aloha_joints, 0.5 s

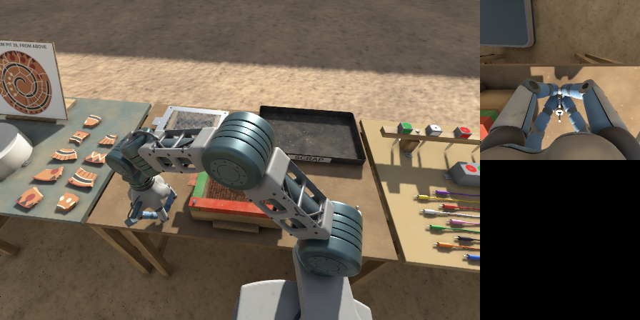R joints -9 -70 39 82 0 59 31, 316 472 36, 0 0 -100, 68 73 0, 13, tips 0 -16 157, 15 0 157, 0 16 157, -17 0 157. Torso joints 523. Base. Head 9 50. Camera 16 176 691, 64 10 -77, 16 -99 0
[-0.153, -1.219, 0.680, 1.439, 0.007, 1.027, 0.549, 0.08, 0.000, -0.016, 0.157, 0.015, 0.000, 0.157, 0.000, 0.016, 0.157, -0.017, 0.000, 0.157, 0.523, 0.000, 0.000, 0.000, 0.156, 0.872]

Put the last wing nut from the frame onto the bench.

[-0.145, -1.226, 0.709, 1.458, 0.005, 0.973, 0.547, 0.00, 0.000, -0.011, 0.155, 0.007, -0.001, 0.153, 0.001, 0.009, 0.154, -0.010, -0.001, 0.154, 0.523, 0.000, 0.000, 0.000, 0.156, 0.872]
